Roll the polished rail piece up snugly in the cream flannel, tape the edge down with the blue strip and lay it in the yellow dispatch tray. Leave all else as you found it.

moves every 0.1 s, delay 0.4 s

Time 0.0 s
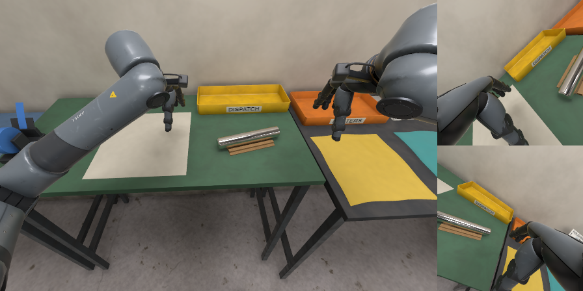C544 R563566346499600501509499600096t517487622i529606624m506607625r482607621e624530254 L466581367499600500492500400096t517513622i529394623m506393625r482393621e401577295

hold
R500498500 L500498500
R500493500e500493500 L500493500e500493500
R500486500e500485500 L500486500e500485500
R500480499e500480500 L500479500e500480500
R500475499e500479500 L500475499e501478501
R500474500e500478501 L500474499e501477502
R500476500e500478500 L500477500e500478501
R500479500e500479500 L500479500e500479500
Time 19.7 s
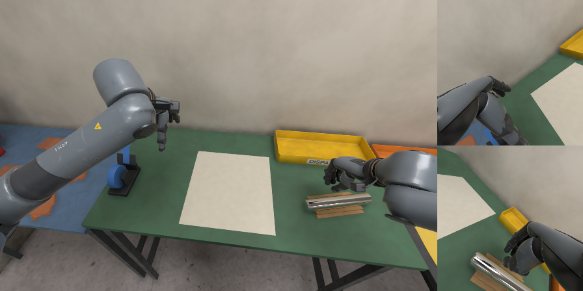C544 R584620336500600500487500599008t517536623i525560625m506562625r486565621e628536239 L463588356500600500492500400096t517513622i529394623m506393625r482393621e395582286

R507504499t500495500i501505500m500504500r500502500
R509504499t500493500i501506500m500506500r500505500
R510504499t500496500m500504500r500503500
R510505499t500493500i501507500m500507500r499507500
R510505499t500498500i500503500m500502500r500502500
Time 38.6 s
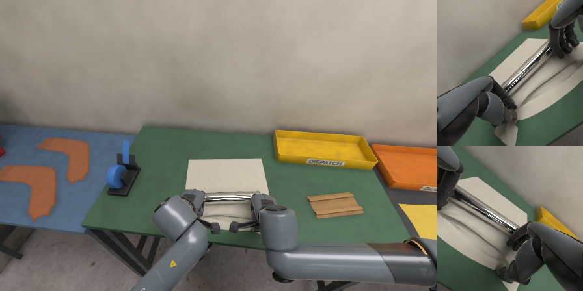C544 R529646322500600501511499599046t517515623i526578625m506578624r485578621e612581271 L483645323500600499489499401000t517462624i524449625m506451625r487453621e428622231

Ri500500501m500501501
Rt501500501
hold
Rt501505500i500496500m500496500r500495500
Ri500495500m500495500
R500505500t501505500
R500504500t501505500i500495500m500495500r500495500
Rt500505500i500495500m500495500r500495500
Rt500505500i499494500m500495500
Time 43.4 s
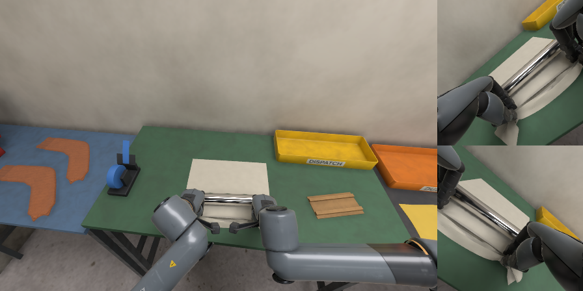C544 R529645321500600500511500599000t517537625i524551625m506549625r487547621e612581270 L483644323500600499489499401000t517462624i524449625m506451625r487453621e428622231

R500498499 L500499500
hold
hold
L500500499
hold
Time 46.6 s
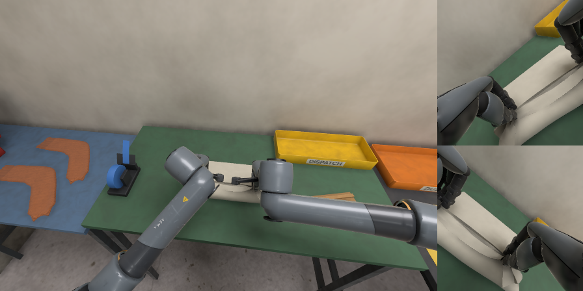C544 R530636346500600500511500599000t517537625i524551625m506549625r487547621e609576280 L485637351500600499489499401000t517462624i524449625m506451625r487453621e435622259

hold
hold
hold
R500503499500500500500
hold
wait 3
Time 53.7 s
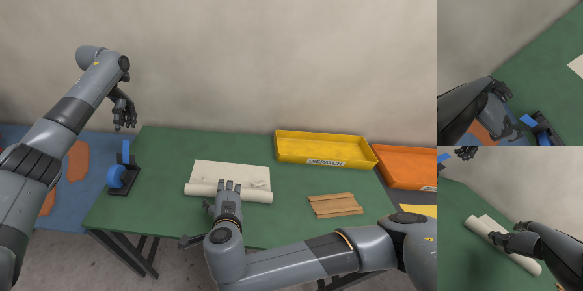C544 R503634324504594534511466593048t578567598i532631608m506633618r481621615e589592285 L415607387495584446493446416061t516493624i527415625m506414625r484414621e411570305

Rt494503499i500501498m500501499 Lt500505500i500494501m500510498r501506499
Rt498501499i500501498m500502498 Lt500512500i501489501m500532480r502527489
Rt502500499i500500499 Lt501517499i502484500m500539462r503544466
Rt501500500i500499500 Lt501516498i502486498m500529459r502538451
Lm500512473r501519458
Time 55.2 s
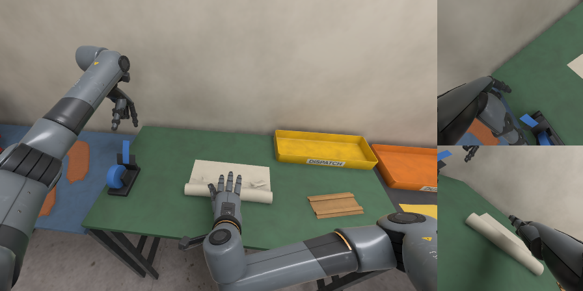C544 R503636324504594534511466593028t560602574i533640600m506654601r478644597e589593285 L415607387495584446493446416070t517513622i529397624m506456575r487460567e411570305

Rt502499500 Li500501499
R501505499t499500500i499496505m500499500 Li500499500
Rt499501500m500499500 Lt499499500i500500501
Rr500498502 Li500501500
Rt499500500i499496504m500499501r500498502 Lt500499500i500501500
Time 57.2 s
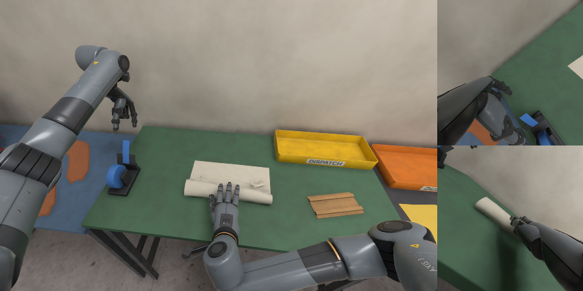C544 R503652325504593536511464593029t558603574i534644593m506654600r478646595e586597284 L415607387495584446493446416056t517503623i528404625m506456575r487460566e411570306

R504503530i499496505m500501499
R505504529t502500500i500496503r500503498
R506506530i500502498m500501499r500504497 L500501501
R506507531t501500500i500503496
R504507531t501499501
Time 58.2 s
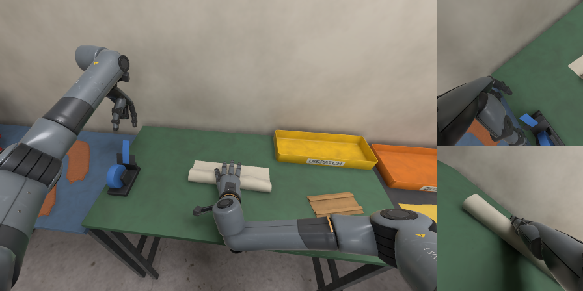C544 R506653354503593535512465593027t557604573i533642597m506653602r478644597e585592288 L414607387495584446493446416056t517503623i528404625m506456575r487460566e410570306

R501504503
hold
Rt501499500
Rt501500500
R500500500
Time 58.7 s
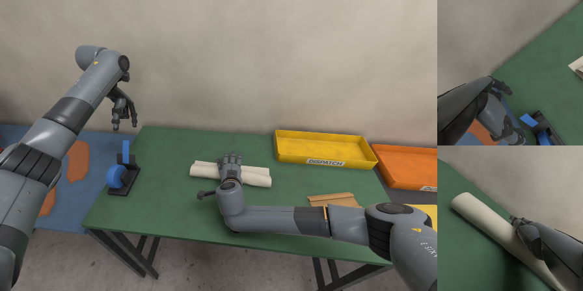C544 R507654364503594534512466593028t559603574i533642596m506653602r478644597e583591290 L414607387495584446493446416056t517503623i528404625m506456575r487460566e411570306

R499492499e501495503
R498485495500501499500e502493503
R496480486500502499500t499501500e504495501
R494483472500503499500t498501500e503502497
R491490460500503499500e500508494
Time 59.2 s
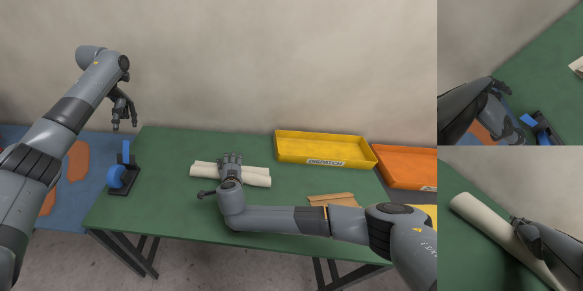C544 R508654364503594534511466593028t559603574i533642596m506653602r478644597e583591290 L414607387495584446493446416056t517503623i528404625m506456575r487460566e410570306

R489499458500503500500t500500499e497512492
R491508467500503500500t501500500e494513493
R495514480t500500499e494510495
R498517491t499500500
R500513498500501500500
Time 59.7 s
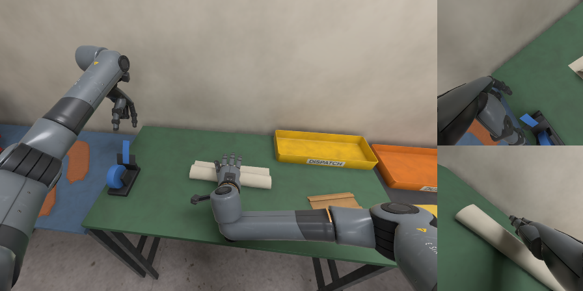C544 R505646353505594534515466593028t559603574i533642596m506653602r478644597e585591289 L414607387495584446493445416056t517503623i528404625m506456575r487460566e411570306

R500507499
hold
hold
Rr500497503
Ri500498503
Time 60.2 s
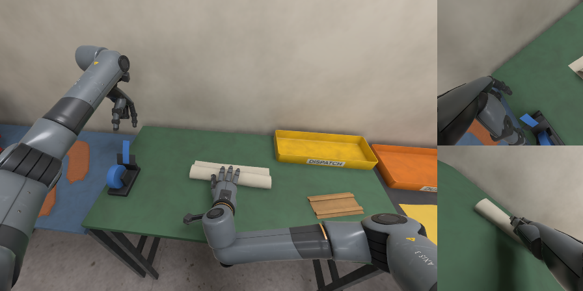C544 R503652343506594534517465592029t558603574i533644595m506653602r478645596e583596286 L415607387495584446493446416056t517503623i528404625m506456575r487460566e411570305

Rr500497504
Ri500497504m500499501
Rr500496505
Rm500498501r500497504
R501504504i500496504
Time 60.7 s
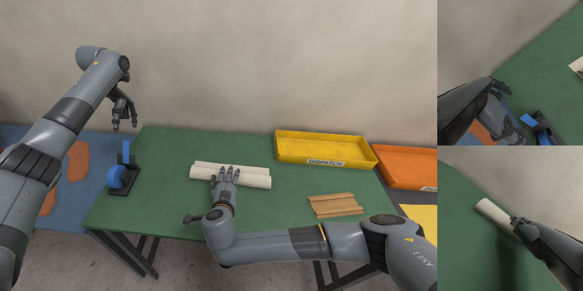C544 R503652343507593535518464592029t558603574i534645594m506654601r478646595e582596286 L414607387495584446493446416056t517503623i528404625m506456575r487460566e411570306

R502504510i500496504
R503504517i499496505r500496504
R504505523i499496505r500497503
R505505526m500501500
R505504527r500497503
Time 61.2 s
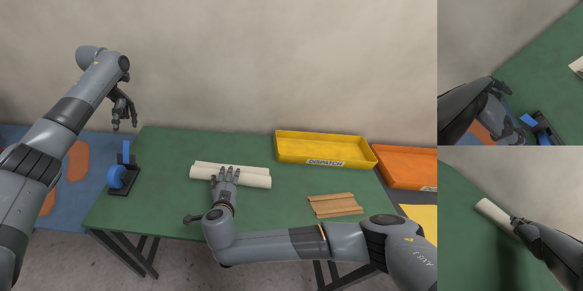C544 R503652344507593535518464592029t558603574i534644595m506652601r478646595e582596287 L414607387495584446493446416056t517503623i528404625m506456575r487460566e411570306

R505504527t502499500m500501500r500498502
R506506527t500500501i500501499r500501499
R507507527i500503497r500502497
R506508528
R506508528i500502498r500501499
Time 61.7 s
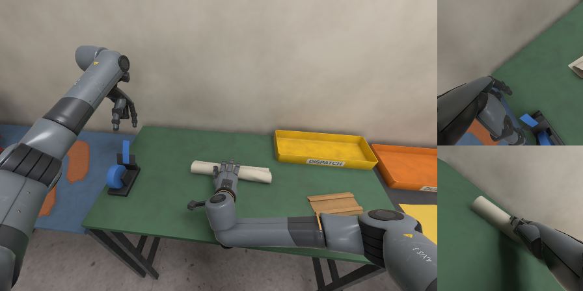C544 R504653356506594535518465592027t558603573i533640599m506653602r478643599e581595289 L415607387495584446493446416056t517503623i528404625m506456575r487460566e411570306

R507507527
R507507524i500501499
R505507520i500499500
R503506513
R502505505
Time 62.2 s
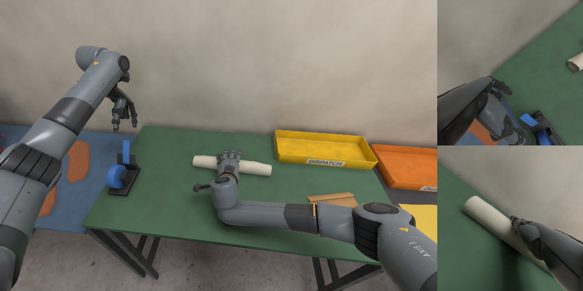C544 R507653371505593535518464592028t558604574i533643597m506653602r478644597e578593291 L414607387495584446493446416056t517503623i528404625m506456575r487460566e411570306

Ri500501499
hold
hold
hold
hold
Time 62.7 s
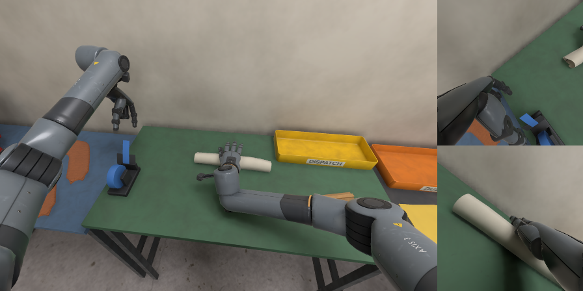C544 R508654380506594534518465592028t558603574i533642597m506653602r478644597e575592293 L414607387495584446493446416056t517503623i528404625m506456575r487460566e411570306

R501502500t501500500 L500506497t500498500
R501499500 L499513493t500497500i500501500
R501496500 L498519489t500493501i500505501m500500498r500499499
R500492500t498501500 L498521487t500495500i500504500m500500501r500500501
R500490500t497501500 L499518488t500495500m500500501r500500501
R500490499 L499514490500501500500i500503499r500500501
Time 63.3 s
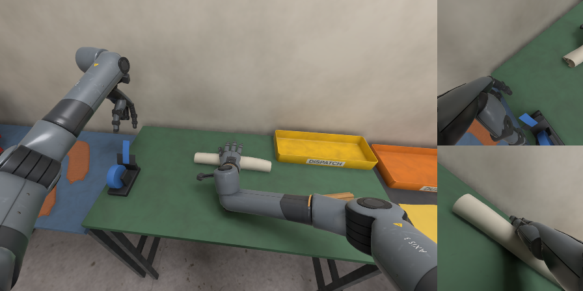C544 R508654379506594534518466592028t559603574i533643596m506653602r478644597e575592293 L414608386495584446493446416055t517502623i528404625m506456575r487460566e410571305

R501491499t499500500e505494502 L500510493t500496500
R502492498t501500500 L500508495t500496500i500505500
R504494495 Lt500496500i500505500
R506496492500499500500 Lt500497500i500505500
R507497490 Lt500497500i500504500
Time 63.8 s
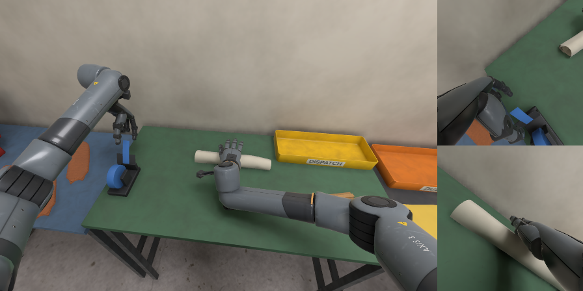C544 R509650379506594534518466592028t557604574i533643596m506653602r478644597e576591293 L414617380495584446492446416046t517496624i528409625m506456575r487460567e406578299

R508499488 Li500505500
R508500487 Li500505500
R508500488 L500501500t499495500i499505500
R508499488499499500500 Lt499492500i499505500
R508499488 Lt500491500i500505500
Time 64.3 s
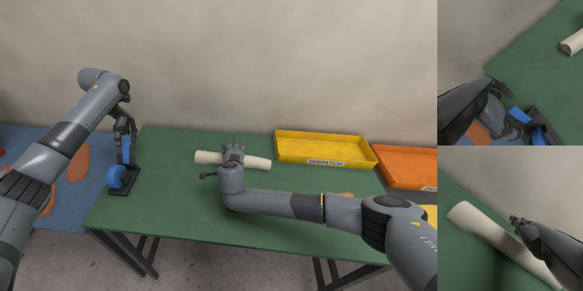C544 R511647375506594534517466592028t558603574i533643596m506653602r478644597e581589292 L414619379495584446492446416038t517490624i527416625m506456575r487460567e405579297

R508500488e511497495 Lt500492500i499505500
R508500488e511496495 Lt500496500i499505500
R508499488500499500500 Lt500497500i500505500
R508499487 Lt500497500i499505500
R509500488 Lt500496500i499505500
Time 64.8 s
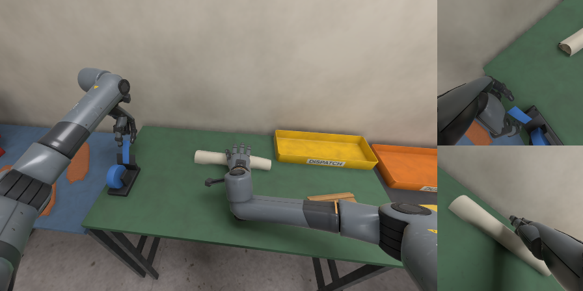C544 R515647369505594533516466593028t558603574i533643596m506653602r478644597e588589289 L414619379495584446492446417027t517483624i526423625m506456575r487460567e405579297

R508500488 Lt500496500i500505500
R508500488 Lt500495500i500506500
R507500488500499500500 Lt500495500i500506500
R506502491 Lt500495500i500506500
R504504494 Lt500495500i500506500
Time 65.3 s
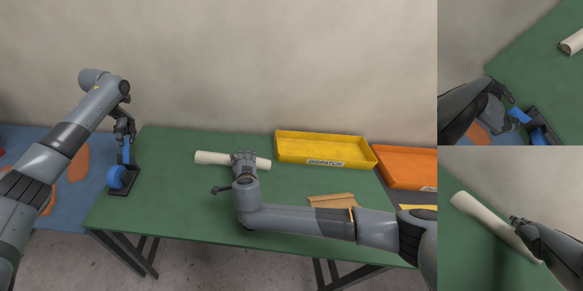C544 R520647362505594534515466593028t558603574i533643596m506653602r478644597e594588285 L414620379495584446492446417016t517477624i525432625m506456575r487460567e405579297

R503506496 Lt500495500
R501506497 Lt500495500i500506500
R501507499 Lt500495500i500506500
R500507500 Lt500495500i500506500
R500508500e498500502 Lt500495500i500505500
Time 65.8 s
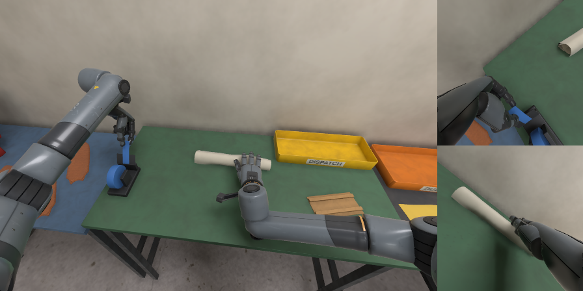C544 R523648358505594534515466593028t558603574i533643596m506653602r478644597e598588282 L414620379495584446492446417005t517470624i525440625m506456575r487460567e405579297

R500507499 Lt500495500i500505499
R500507499 Lt500494500i500506498
R501507499 Lt500494499
R501506500m500498502 L500500500t500493499i500503499
Ri500498503m500497503 Lt500493498i499507498m500500499r500500499
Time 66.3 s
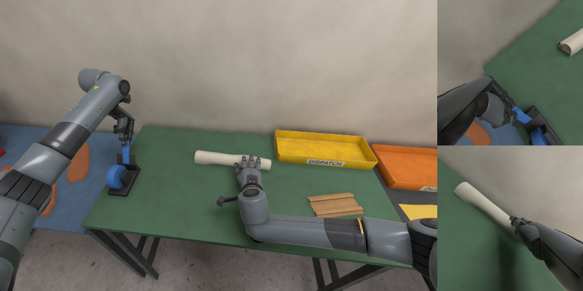C544 R524651357505594534514466593029t558603574i533643596m506654601r478644597e597589281 L414620379495584446492446416000t517462624i524447626m506456575r487460567e405579297

Ri500497503m500496504 Lt501490496i499510496m500500497r500500497
R500504499i500497504r500497503 Li499511496
Rm500496505r500497504 Lm500500497r500500497
Ri500496504r500497504 Lt501490497m500500497r500500497
Ri500498502m500496505 Lm500500497r500500497
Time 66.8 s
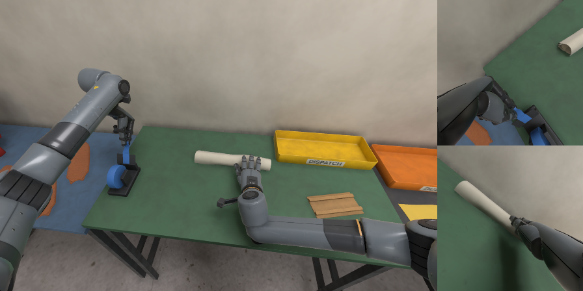C544 R524652358505593536514464592030t558603574i534645594m506655599r478646595e597590282 L414620379495584446492446416000t517461625i524448625m506456575r487460567e405579298

Ri500496504m500495505r500496504 Lm500500497r500500497
Rm500495505 Lm500500497r500500497
R500505502m500495506 Lm500500497r500499498
R501505509i500496504 Lm500500497r500499498
R501506518m500495506 Lr500499499
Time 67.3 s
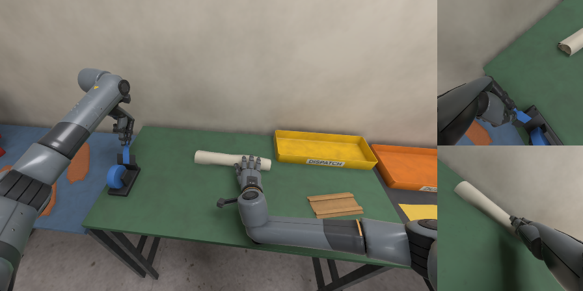C544 R524652358505593536514463592029t558603574i533644595m506654600r478645596e597590282 L414619379495584446492446416000t516462624i524450625m506456570r487460561e405580298

R502506525 Lr500499499
R502506529i499495505m500497503r500497504 Lm500499499
R502506531i499496505
R501505529m500499501
R501504524
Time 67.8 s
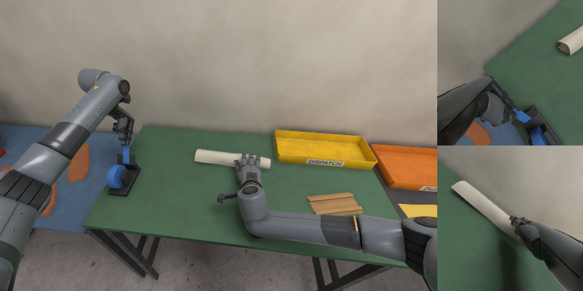C544 R524652363505593536515463592028t558603574i533643595m506652603r478645596e596590283 L414619379495584446492446416000t515462624i524451625m506456566r487459558e405580298

R501504517m500502498r500498502
Rm500503497r500499500
R501505502i500502498m500503497r500502498
R501505501498500499500i500503497r500503497
Ri500503497m500501499
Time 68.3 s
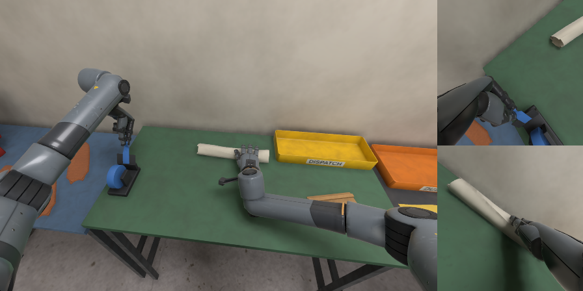C544 R525653377505594535515465592025t558603574i533640599m506650605r478642600e590590287 L414619379495584446492446416000t515462624i524451624m506455565r487458558e405580298

hold
hold
Rt501499501
hold
hold
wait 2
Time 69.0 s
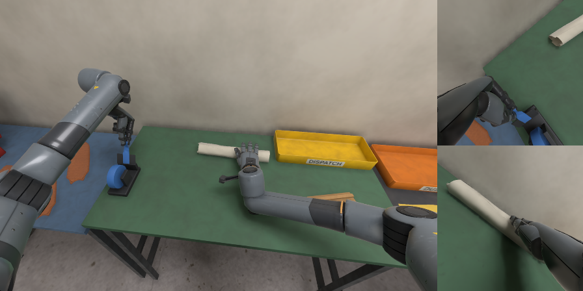C544 R525653379504593535514464592028t557604574i533643597m506653601r478644598e589590288 L414619379495584446492446416000t515462624i524451625m506455565r487458558e405580298

hold
L499499497503500500500
L499498492506500499500
L498496487508500499500
Rt502499500 L498495484510499499500
L498495482511500499500
L498496482511500498500
L498495483511500498500
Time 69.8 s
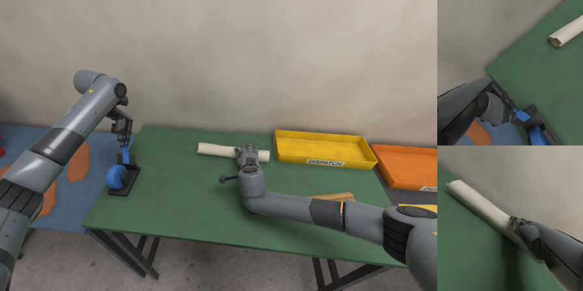C544 R525653379504593536514464592028t557603574i533643597m506653601r478644598e589590288 L414619377495586450492450414000t514462624i524451624m506455565r487458558e402581294

L498494484510500499500
L498489486509500499500
L499483489507500499500e489498481
L500472494
L503467499
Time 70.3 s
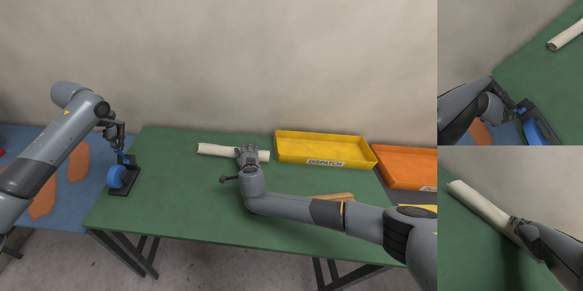C544 R525653379504593535514464592028t558603574i533643597m506653601r478644598e590590288 L413616367497596471491471405000t514461624i524451624m506455565r487458558e392587277

L511470504
L521478506
L535487507498500500500
L547495509497500500500
L552499510497501500500
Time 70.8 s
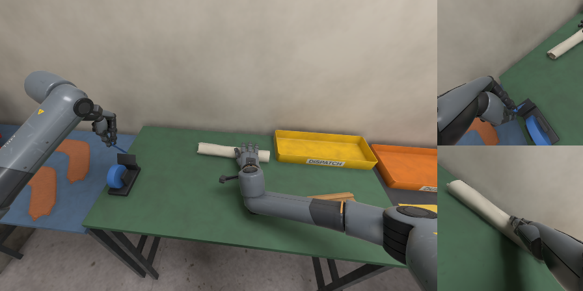C544 R525653379504593535514464592028t558603574i533643597m506653601r478644598e589590288 L413603364497598480491479403000t514461624i524451624m506455565r487458558e387585270

L553500511497501500500
L552501510
L552502510498500500500
L551505510498501500500
Rt501500500 L551508510
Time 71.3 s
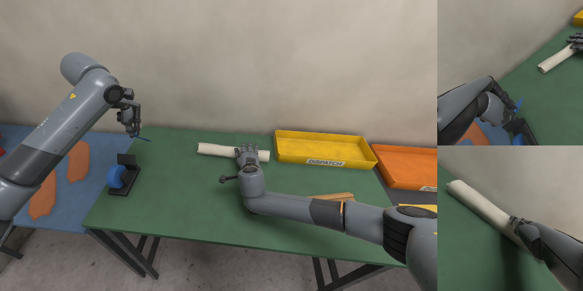C544 R525653379504593535514464592028t558603574i533643597m506653601r478644598e589590288 L432598367497597476491476403000t514461624i524451624m506455565r487458558e393583283

L550513509500501500500
L550516509500502500500
L549519509500503499500
Rt502499500 L548520509500503499500
L547520509500502500500
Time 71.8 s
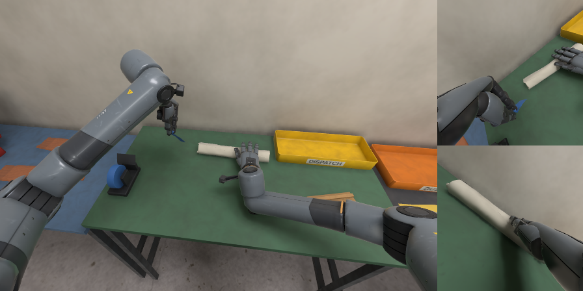C544 R525653379504593535514464592028t558603574i533643597m506653601r478644598e589590288 L463600373496596473490472404000t514461624i524451624m506455565r487458558e408584298

Rt501499500 L547520509501502500500
Rt501499501 L540518508501502500500
L531514506500502499500
L517508504500501499500
hold
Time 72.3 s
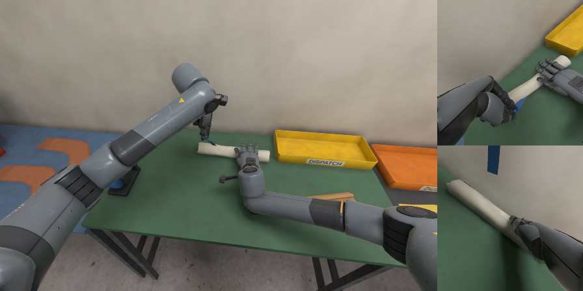C544 R525653379504593535515464592028t558603574i533643597m506653601r478644598e589590288 L489610377495596472486472405000t514461624i524452624m506455565r487458558e425585306

hold
hold
hold
hold
hold
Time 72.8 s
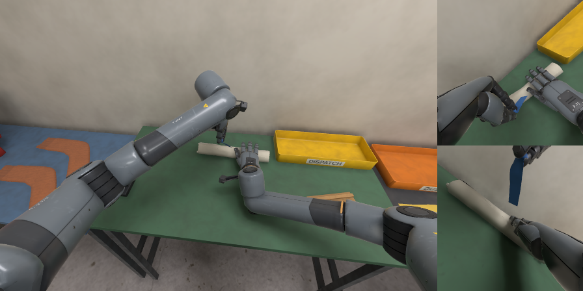C544 R525653379504593535514464592028t558603574i533643597m506653601r478644598e589590288 L500615379495596472483472405000t514461624i524451624m506455565r487458558e435585309

hold
hold
Rt501500500
hold
hold
hold
